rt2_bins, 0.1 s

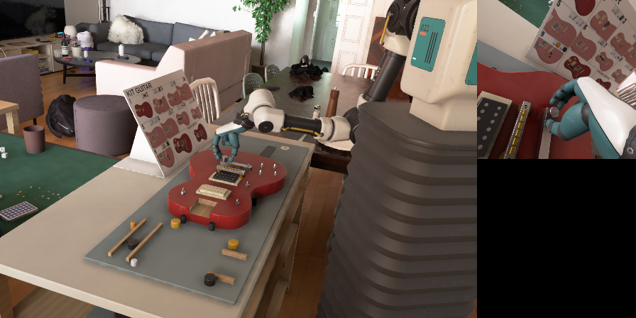R 438 -358 80, -1 0 -100, 74 -67 0, 27, tips 15 26 124, 24 68 126, 6 68 125, -10 41 64, -22 39 57. Base. Camera 666 843 604, -20 -90 -40, -98 18 9

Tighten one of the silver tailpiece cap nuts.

0 128 128 127 129 129 168 183 128 128 128 128 128 128 128 128 128 128 128 128 128 128 129 128 128 128
